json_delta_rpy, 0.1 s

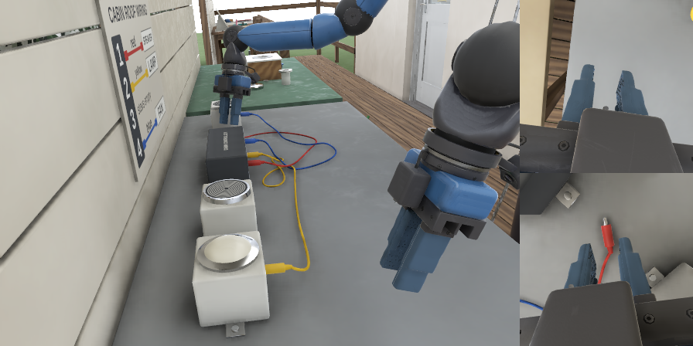R 614 -341 66, 20 28 -94, 81 -59 -1, 27. L 428 422 98, 34 0 -94, 1 -100 0, 26. Base. Camera 590 772 383, -4 -91 -40, -99 8 -8

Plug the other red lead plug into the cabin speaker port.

{"right": {"position": {"x": 1.0, "y": 1.8, "z": -9.0}, "rotation": {"roll": -0.1, "pitch": -0.2, "yaw": 0.0}}}
